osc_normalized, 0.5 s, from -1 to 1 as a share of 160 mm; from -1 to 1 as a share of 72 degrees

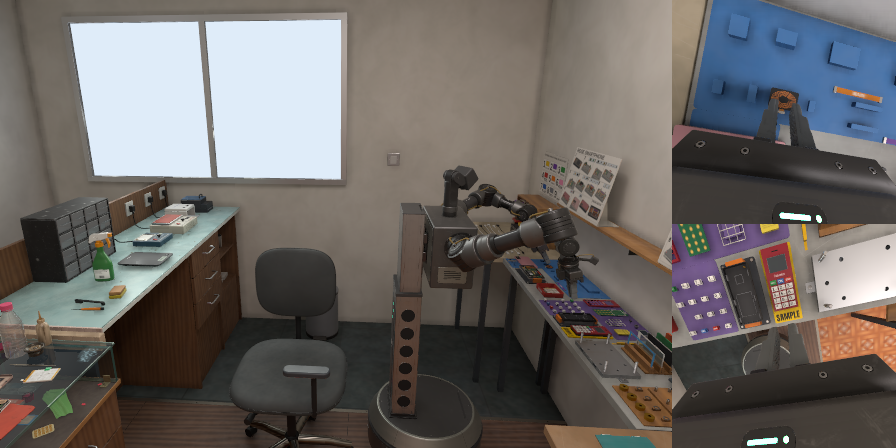R 476 -299 1014, 25 0 -97, 0 -100 -1, 13. L 648 364 896, 50 -1 -87, -1 -100 0, 17. Base. Camera -318 -1877 1754, -7 96 -29, 100 7 0

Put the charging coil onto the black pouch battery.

[0.000, 0.000, 0.000, 0.000, 0.000, 0.000, 0.77, 0.007, 0.000, -0.089, 0.000, 0.000, 0.000, 0.69, 0.000, 0.000, 0.000]
